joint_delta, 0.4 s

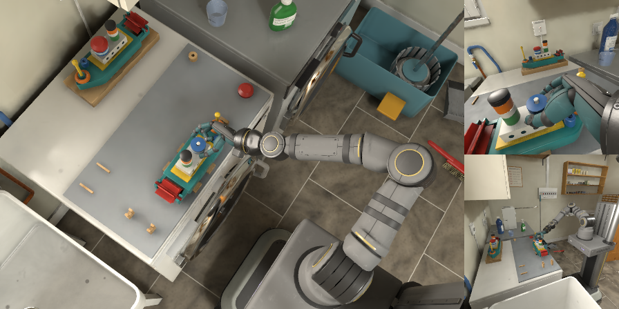R joints 97 67 69 125 -4 -7 -6, 505 -99 95, 45 69 -57, 84 -55 -1, 32, tips 13 8 105, 13 70 105, 6 37 61. Torso joints 578. Base. Camera 244 220 1264, 14 -28 -95, -82 -57 5

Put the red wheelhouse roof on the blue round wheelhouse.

R520429536523546490536508t500495500i500506500m500500500
